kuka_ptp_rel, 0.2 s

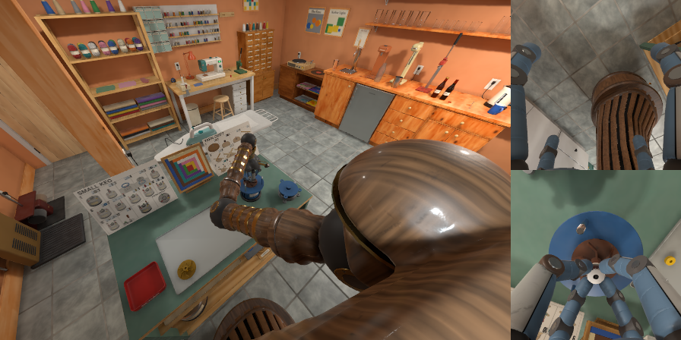R joints -22 49 73 82 -47 -97 -126, 702 -447 978, -1 -1 -100, 25 97 -1, 21, tips 0 -20 179, 20 0 178, 0 21 178, -21 1 179. L joints 2 -48 51 122 35 -87 150, 50 563 866, 0 0 -100, 97 23 0, 195, tips 0 110 179, 110 0 179, 0 -110 179, -110 0 179. Torso joints 545. Base. Head -36 46. Camera 99 -46 1791, 56 -41 -72, -59 -81 0

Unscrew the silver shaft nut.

R: PTP_REL {A1 0.96, A2 -2.09, A3 -3.21, A4 0.17, A5 2.95, A6 -1.70, A7 -17.83}
R: GRIP(20.4)
R: SET_thumb({thumb_x 0.0, thumb_y -8.2, thumb_z 3.2})
R: SET_index({index_x 11.0, index_y 2.0, index_z 5.0})
R: SET_middle({middle_x -1.1, middle_y 11.0, middle_z 5.0})
R: SET_ring({ring_x -11.2, ring_y -1.1, ring_z 5.1})
